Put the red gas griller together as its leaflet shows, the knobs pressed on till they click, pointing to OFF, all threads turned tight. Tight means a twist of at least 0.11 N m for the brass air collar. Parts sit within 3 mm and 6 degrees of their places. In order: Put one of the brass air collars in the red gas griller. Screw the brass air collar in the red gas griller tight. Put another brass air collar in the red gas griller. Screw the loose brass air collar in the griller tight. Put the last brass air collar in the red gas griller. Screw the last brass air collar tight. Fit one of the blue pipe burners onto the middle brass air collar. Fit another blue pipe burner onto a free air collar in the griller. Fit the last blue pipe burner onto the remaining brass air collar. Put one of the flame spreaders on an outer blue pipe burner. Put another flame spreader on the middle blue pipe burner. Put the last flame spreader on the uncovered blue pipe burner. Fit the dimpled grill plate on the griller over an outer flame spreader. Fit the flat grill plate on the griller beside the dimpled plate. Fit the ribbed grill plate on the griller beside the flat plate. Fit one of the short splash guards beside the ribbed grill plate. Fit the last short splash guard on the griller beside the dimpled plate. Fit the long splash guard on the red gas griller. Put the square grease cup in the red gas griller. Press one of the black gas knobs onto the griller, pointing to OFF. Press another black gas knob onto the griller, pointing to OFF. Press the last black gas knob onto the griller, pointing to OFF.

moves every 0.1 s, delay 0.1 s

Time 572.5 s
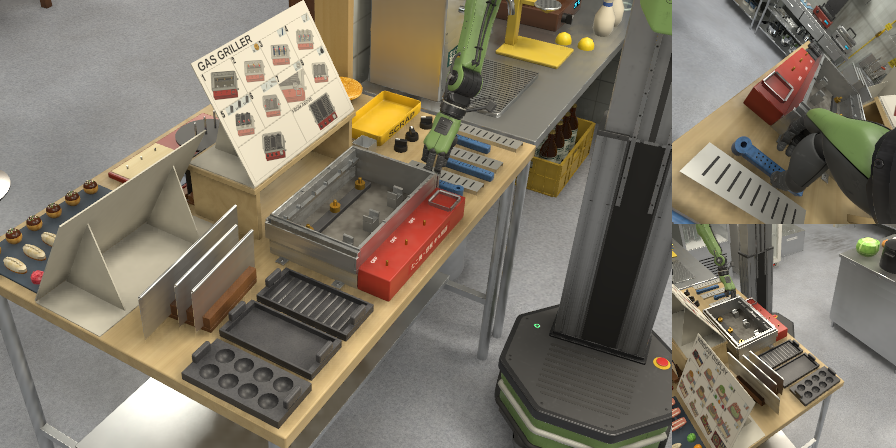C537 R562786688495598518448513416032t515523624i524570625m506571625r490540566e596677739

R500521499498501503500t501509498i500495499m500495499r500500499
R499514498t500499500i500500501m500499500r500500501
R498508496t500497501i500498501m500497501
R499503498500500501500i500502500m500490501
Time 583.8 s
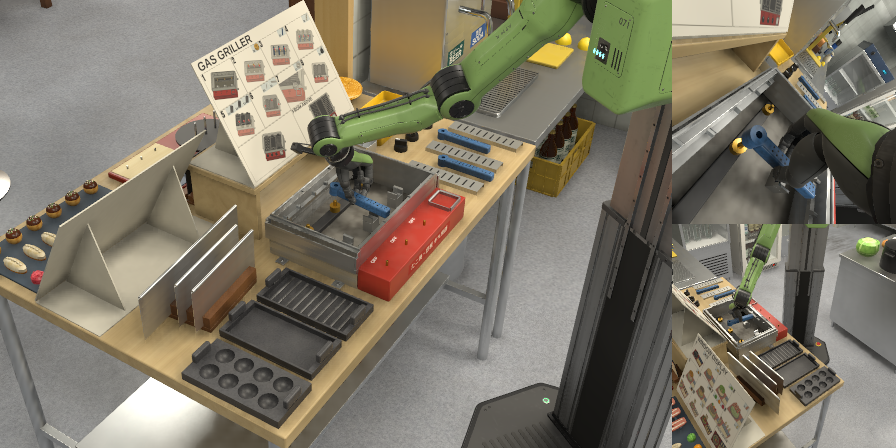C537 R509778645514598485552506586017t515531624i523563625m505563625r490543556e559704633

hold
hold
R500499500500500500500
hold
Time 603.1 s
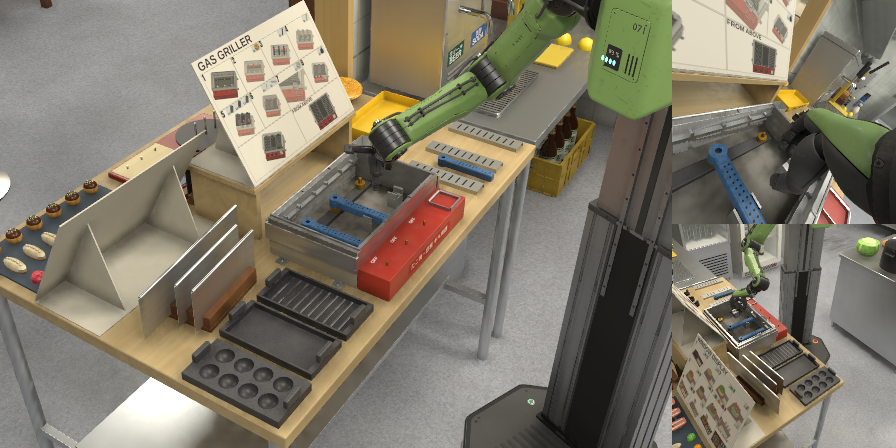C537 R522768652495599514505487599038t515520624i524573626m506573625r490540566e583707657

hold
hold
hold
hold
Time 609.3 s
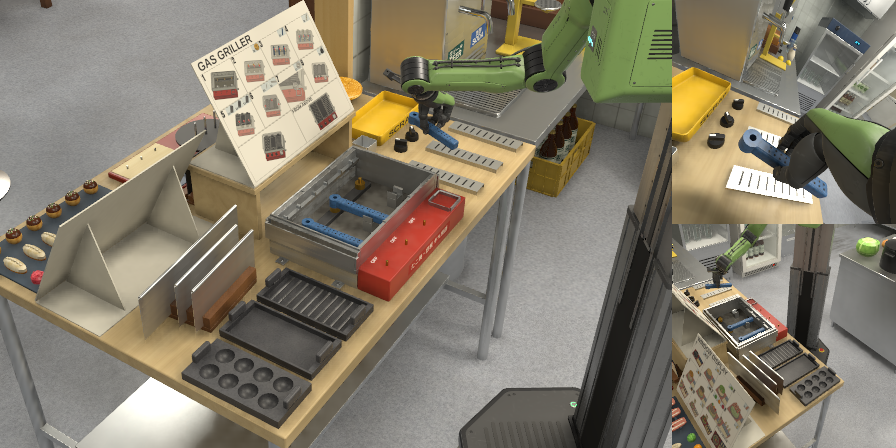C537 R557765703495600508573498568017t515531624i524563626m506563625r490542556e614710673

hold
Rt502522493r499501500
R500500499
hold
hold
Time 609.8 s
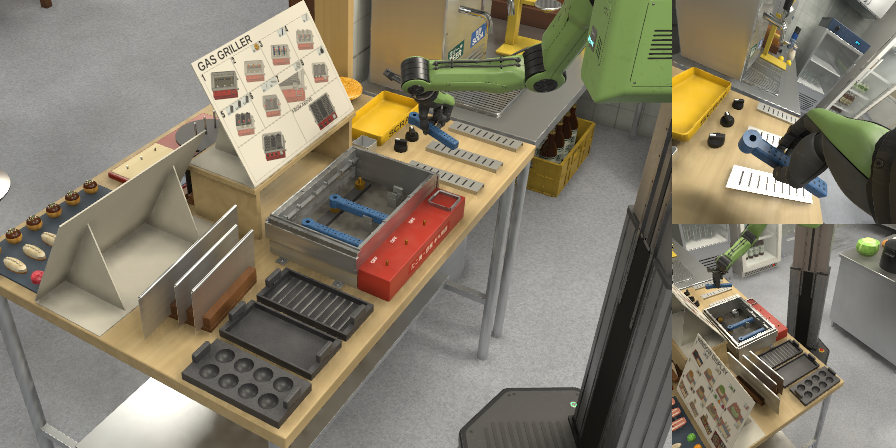C537 R557765702495600508573498569017t514531624i523562626m506563625r489543556e614710673

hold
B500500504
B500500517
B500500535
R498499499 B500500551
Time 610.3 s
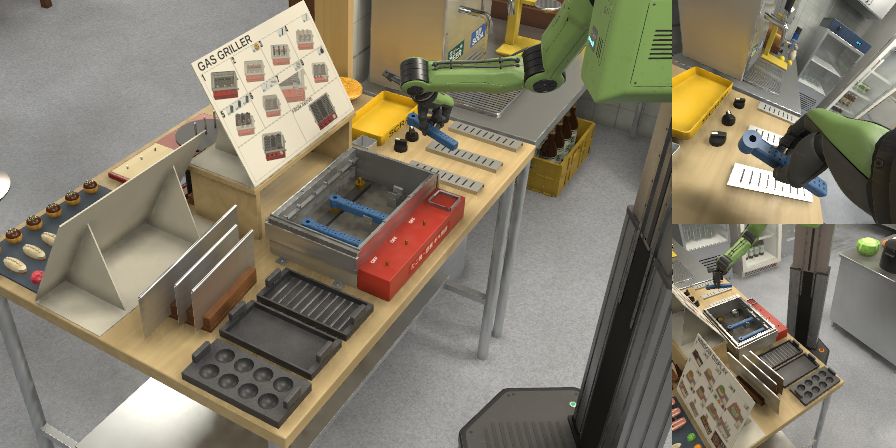C537 R555765701495600508572498570017t514531624i523562626m506563625r489543556e612710673

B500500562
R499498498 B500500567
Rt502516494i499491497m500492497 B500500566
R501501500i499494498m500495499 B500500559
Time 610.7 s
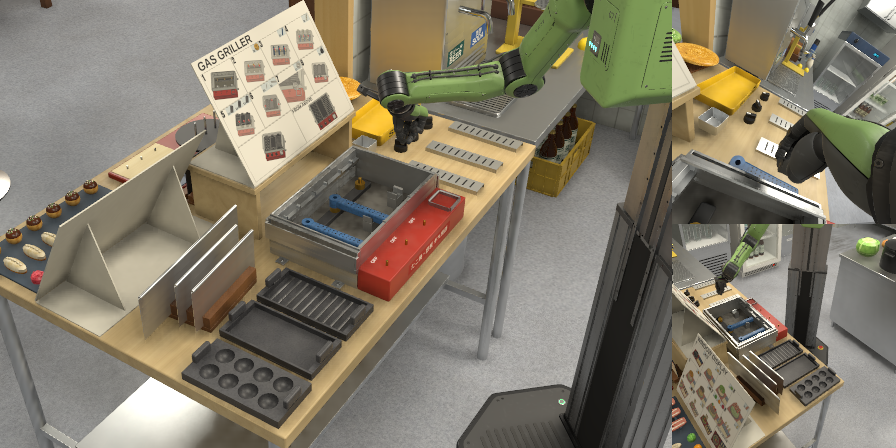C537 R537765684494600507559498581000t515546620i522554623m506554622r489543556e598710666

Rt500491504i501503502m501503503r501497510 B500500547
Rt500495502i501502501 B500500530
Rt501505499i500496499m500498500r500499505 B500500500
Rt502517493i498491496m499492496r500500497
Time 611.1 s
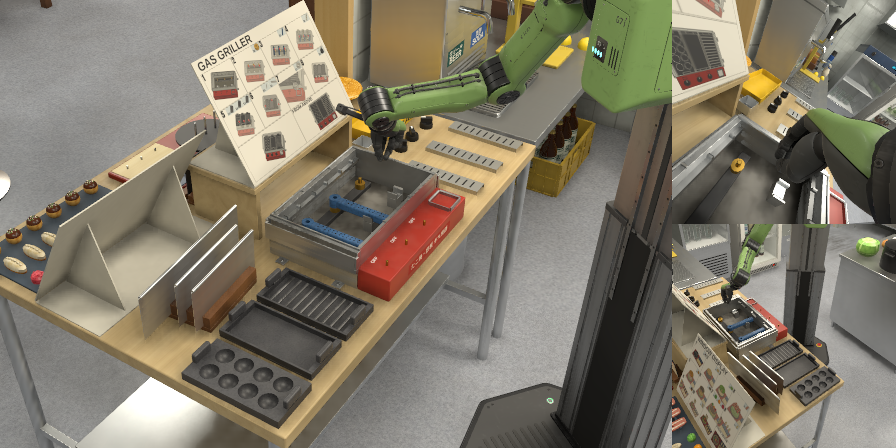C537 R524765668493600506547498588000t516541622i523556625m506556624r490540564e587710659

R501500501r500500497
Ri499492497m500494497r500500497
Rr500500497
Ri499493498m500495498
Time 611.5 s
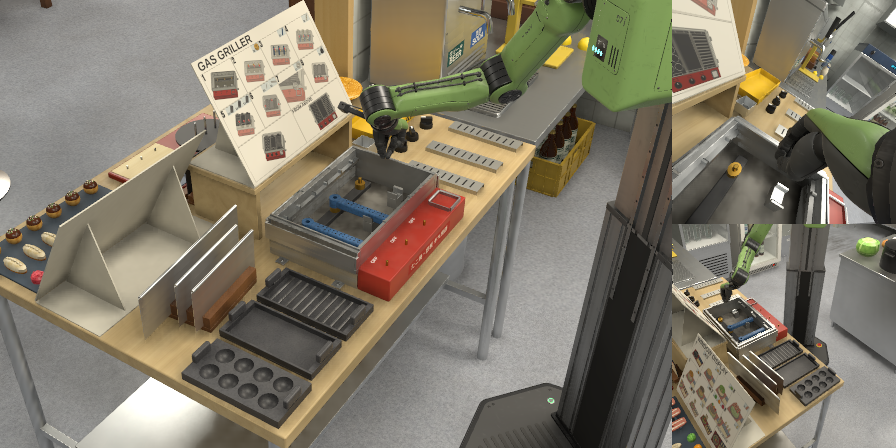C537 R526765671493600506548498588000t515547621i523554624m506552623r490540561e589710660

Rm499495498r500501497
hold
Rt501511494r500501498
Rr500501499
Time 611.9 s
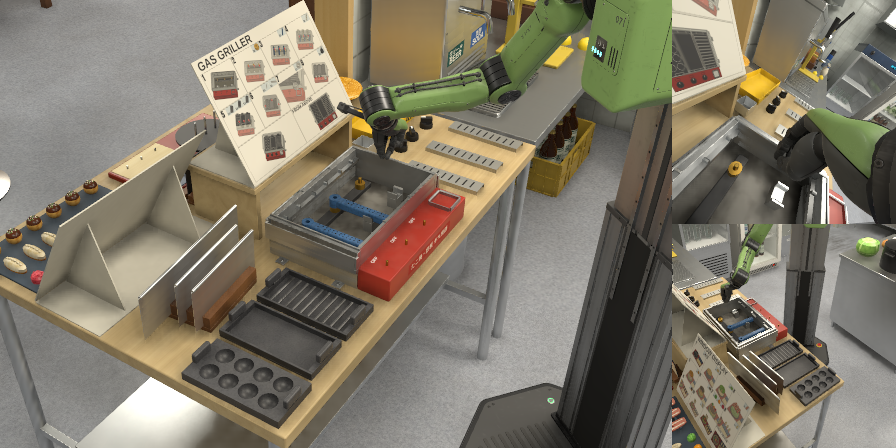C537 R526765670493600506548498588000t516547621i523553624m506552623r490541557e589710660

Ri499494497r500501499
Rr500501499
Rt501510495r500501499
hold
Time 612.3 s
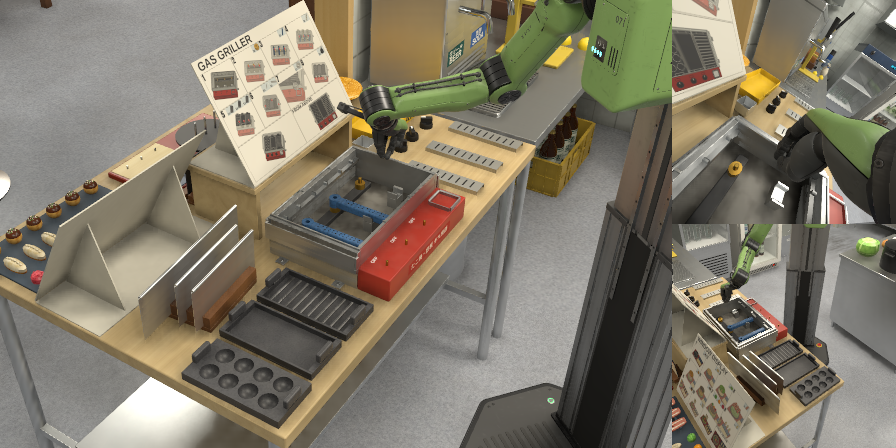C537 R526765670493600506548498588000t516547620i524553624m505551623r490543556e589710660

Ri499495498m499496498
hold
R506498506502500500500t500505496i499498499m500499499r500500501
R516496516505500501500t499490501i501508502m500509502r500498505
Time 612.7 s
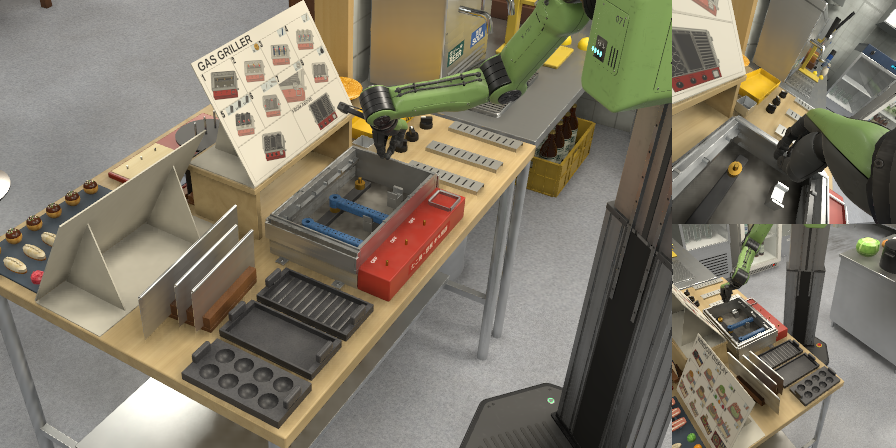C537 R526765670493600506548498588000t516547620i524553624m504551623r490543555e589710660

R524496525508500501500t498475504i501518503m501518503r500498508
R529498530509501500500t498472504i501520502m500518503r500500507
R531500532510503499500t499481502i500514500m501514501r500499505
R531501532510504497500i499506499r500499503
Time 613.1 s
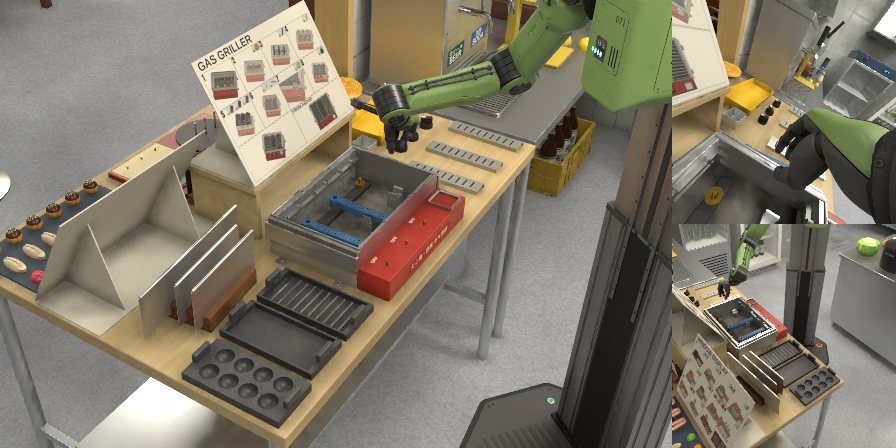C537 R533764678492599514548492587018t514531623i525566626m505564625r490541562e596708668

R527503529509505496500t501498501i499501500
R524506526507506496500t501500501
R517506518505505497500i500499500
hold
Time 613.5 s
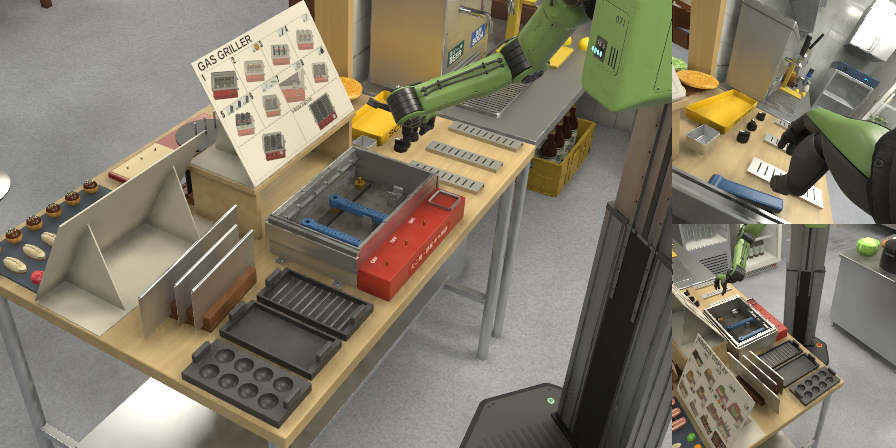C537 R545765691497596527553479582041t514518624i524575626m506574625r490540566e602705674

R501499502501501499500t500501500
R500499500t501501500i499499500
hold
B500500494
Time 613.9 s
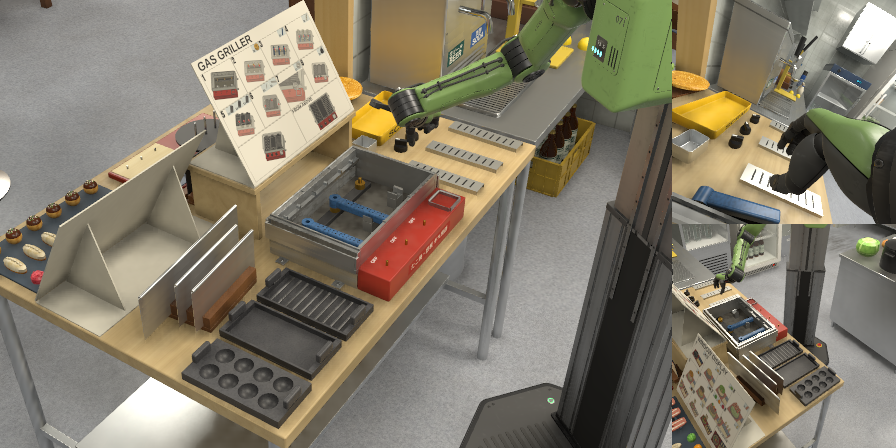C537 R548766695501595530555475579040t514519624i524574626m506574626r490540566e602704674

B500500480
B500500461
R501500500 B500500447
B500500440
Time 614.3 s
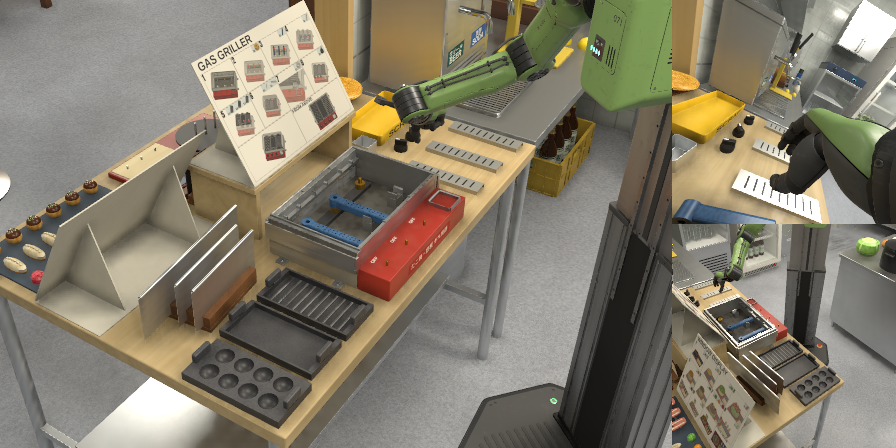C537 R554766700502595530560474576039t515520624i523573626m506574625r490540566e607704676

R501500500 B500500442
B500500451
B500500467
hold
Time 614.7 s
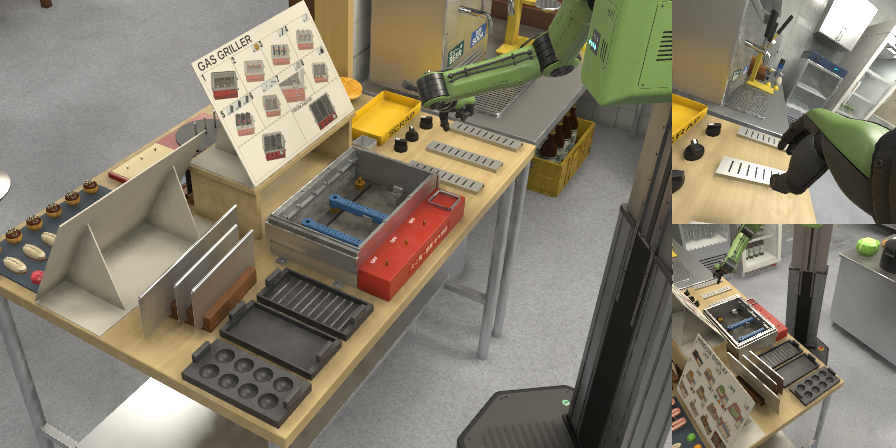C537 R572766712507595529570475566039t515520624i523573626m506574625r490540566e622704681

R498500499
hold
hold
R501499500
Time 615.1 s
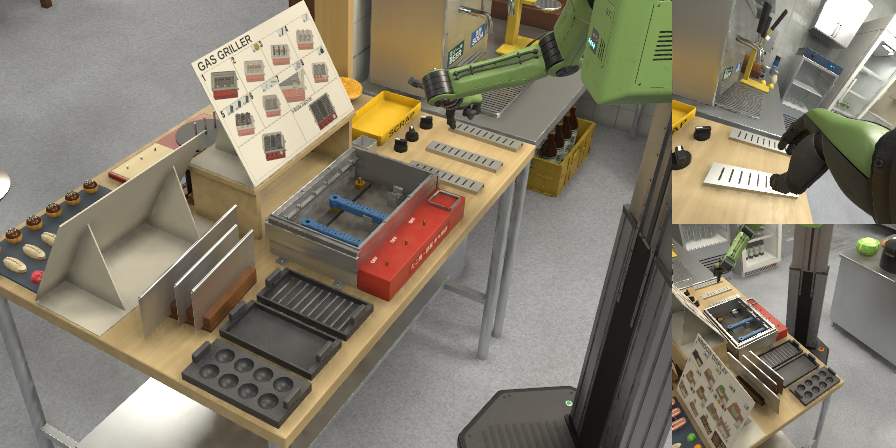C537 R577766715508595529573475564039t515520624i523573626m506574625r490540566e624704681

hold
hold
hold
R486505494496497502500i500498500
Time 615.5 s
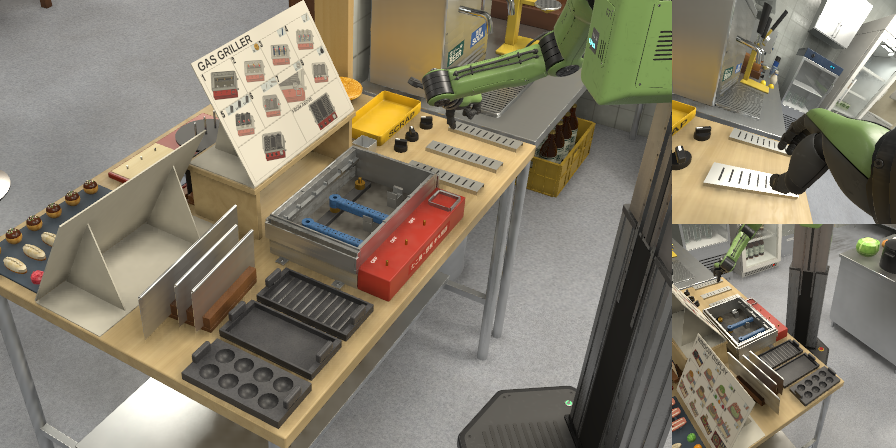C537 R577766714508595529573475564039t515520624i523573626m506574625r490540566e624704681

R471510487491494504500t500506499i500495499m501497499
R461511483489491504500t500503500i500498500m501497500
R458510481489490504500t500507499i500496499m500496499
R456510480489489505500t500499500i500501500m500499500
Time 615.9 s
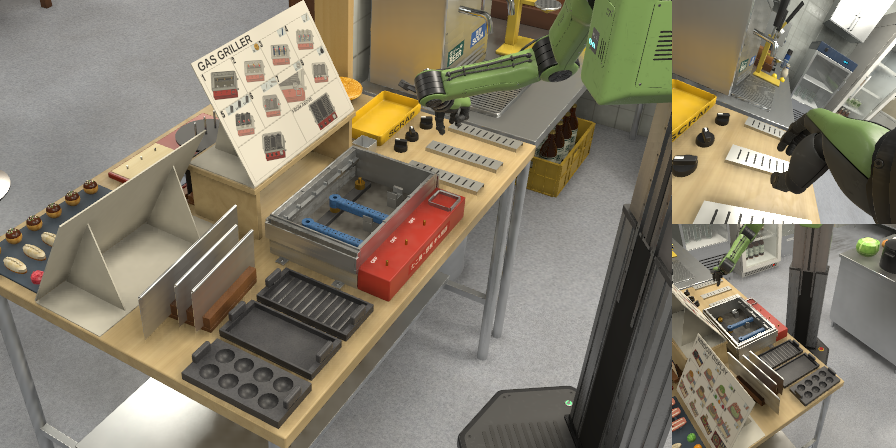C537 R567769710502598520568484571032t515523624i523570625m506572625r490540566e619707678

R456512480489489506500
R459516482490489506500
R464520484491490506500
R474525488493492506500
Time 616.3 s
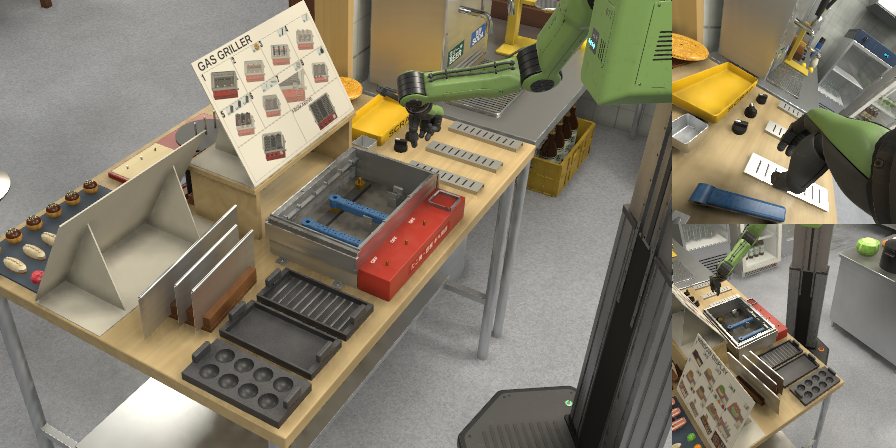C537 R549774702493600503557501582032t515523624i523570625m506570625r490540566e610710672

R484526493495495505500
R493518496497498502500
hold
hold
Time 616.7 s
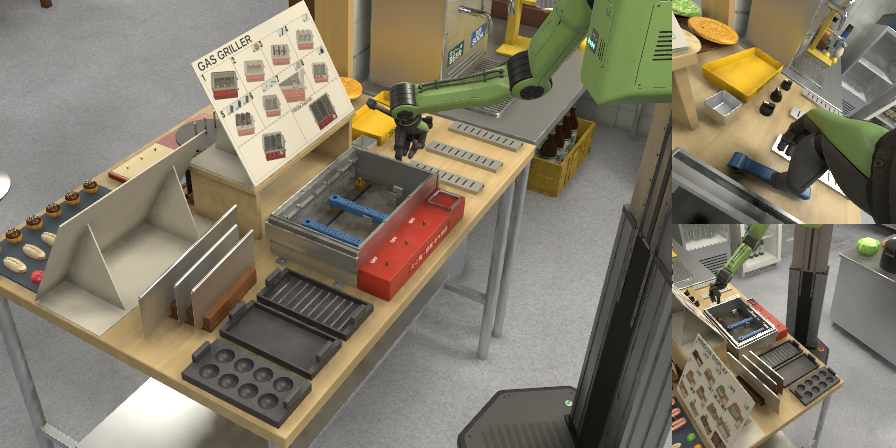C537 R540784698487599494550511586033t515523624i523570625m506570625r490540566e604712667

hold
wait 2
R500500501
hold
hold
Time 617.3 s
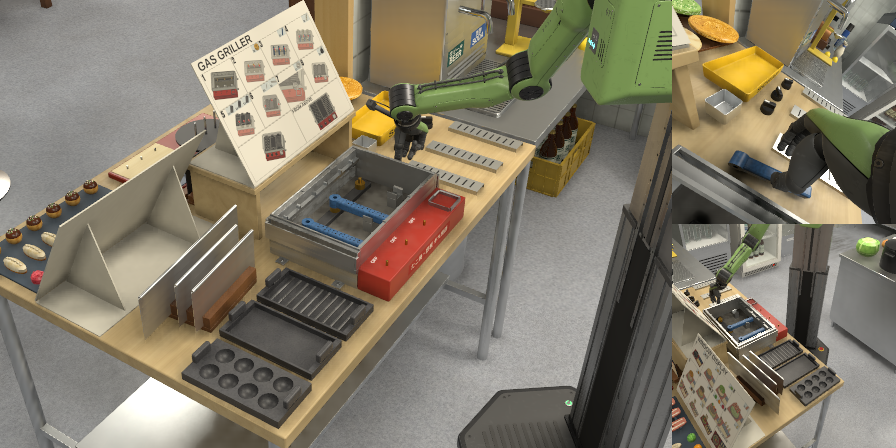C537 R540784698487599494550512586033t515523624i523570625m506570625r490540566e604712667

hold
R499513498498500501500
R498527496496500501500
R498530496496500501500
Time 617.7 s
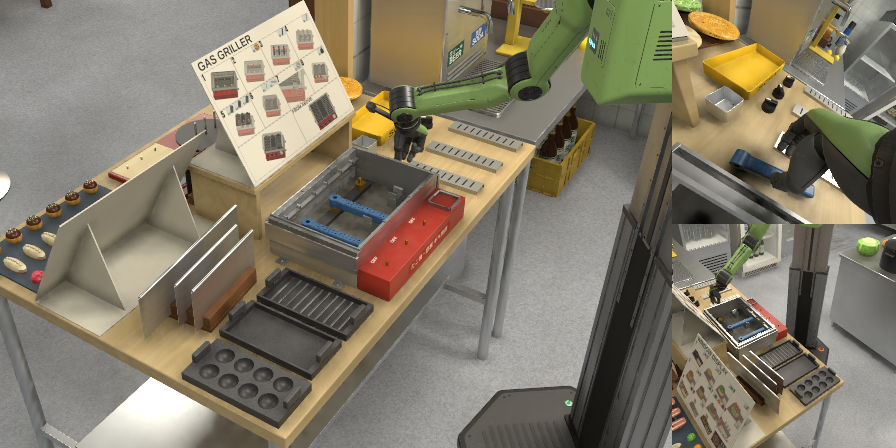C537 R540788697487599492550513586033t515523624i523570625m506570625r490540566e603712667

R499523498497500501500t500503500i500496500m500496500
R500514499t500511500i500488500m500489500
R501506500i500488500m500489500
Rt500507501i500494500m500495500
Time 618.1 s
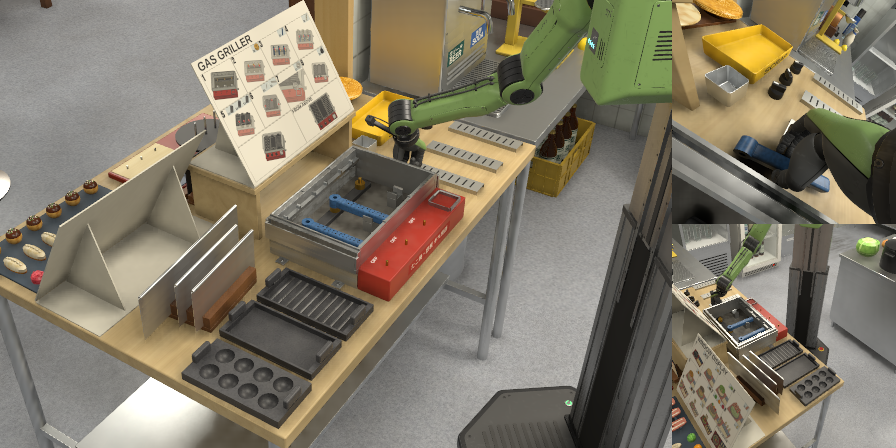C537 R540796696486598489550517585021t515528624i524563626m506564625r490540566e599712663

R501501500t500503499i500498499
Rt501512496i499495498m499495497r500500498
Rt502521492i498491496m499491495r500500497
Rt503523492i498490496m499490495
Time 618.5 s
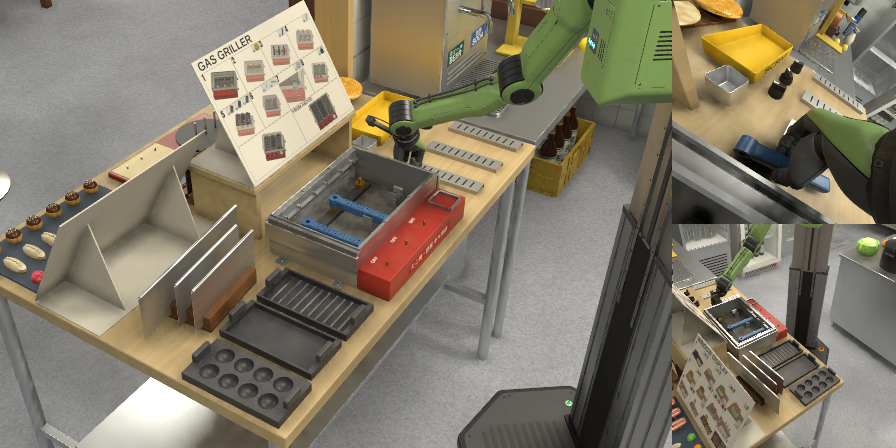C537 R540796696486598489550517585019t515528625i524561625m506562625r490540565e599712663

Rt503523492i498489496m500489496r500500497
R500500500r500500497
R498498502500501500500
R496497505501503500500r500501497
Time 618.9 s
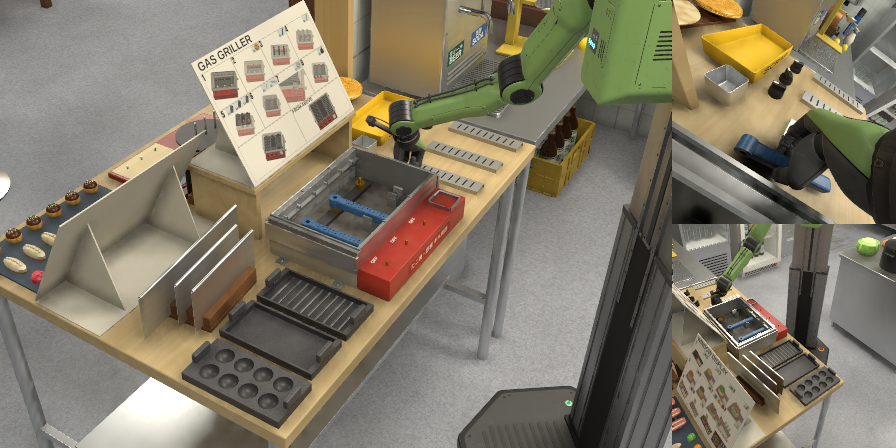C537 R540797696486598489550517585017t515529624i523561625m507562625r490541561e599712663

R492498510501504501500
R490499513500505500500
R490499515500506500500i499488496r500501498
R491498515500506500500
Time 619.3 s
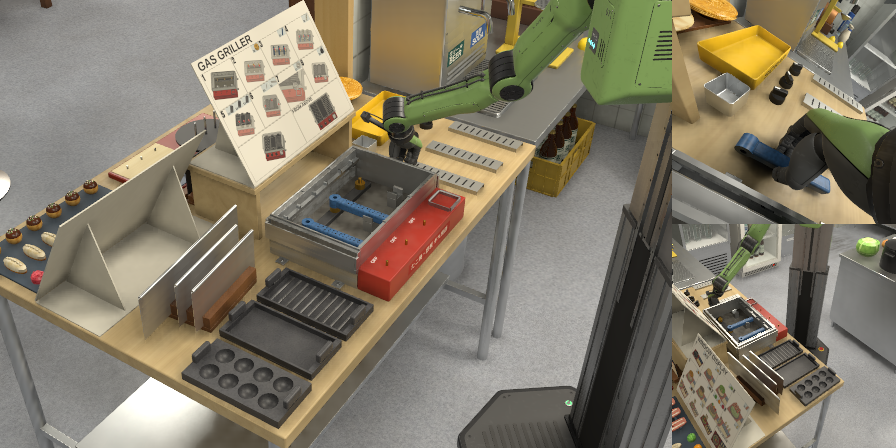C537 R537796701485598490555517582017t515530624i523561625m507562625r490542558e593710663

R497499517501506500500
R503500517501506499500t501521493r500501499
R505501512501504499500
R502500505500502500500t501516495i498491497m499491496
